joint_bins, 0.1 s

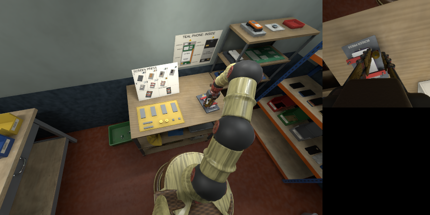R joints 28 39 26 79 0 36 156, 605 -300 64, 0 0 -100, 8 100 0, 34. Torso joints 288. Base. Camera 49 179 967, 53 -6 -84, -11 -99 0

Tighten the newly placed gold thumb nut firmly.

128 127 129 128 129 127 85 66 128 128 128 128
